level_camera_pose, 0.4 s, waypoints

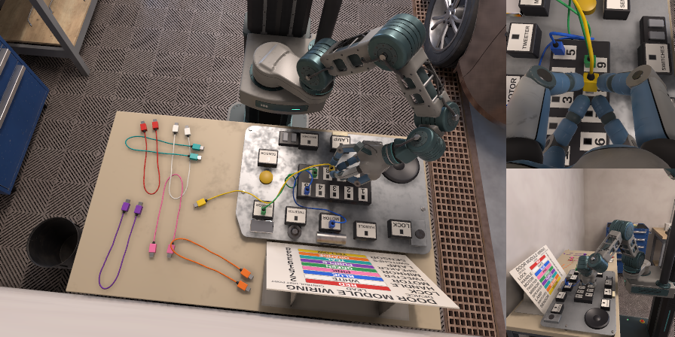R 266 968 392, -64 77 5, 58 44 68, 20, tips 0 -24 157, 23 0 156, 0 15 153, -14 0 153. Base. Camera 1074, 1 93 38, 100 -1 0
R566742348436577505558544568020t500500500i500500500m500500500r500500500 B500500500

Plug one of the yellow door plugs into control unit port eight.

R564748348433574504555546570006t500504499i492500497m500501501r499500501
